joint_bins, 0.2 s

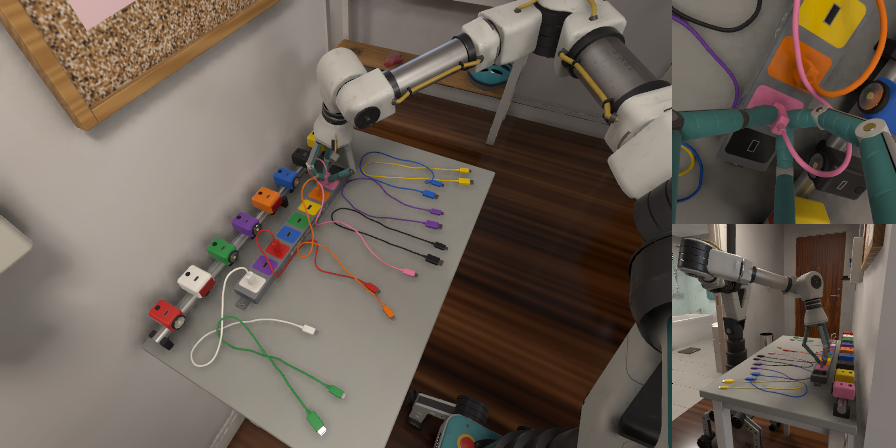R joints 111 61 -116 111 80 -70 54, 627 -343 48, 22 -5 -97, 98 -2 22, 1, tips 0 -12 195, 1 3 199, -5 3 198. Torso joints 277. Base. Camera 277 201 681, 32 -53 -79, -88 -47 -4

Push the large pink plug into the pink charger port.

128 128 128 128 128 128 128 110 128 128 128 128 128 128 128 128 128 128 128 128 128
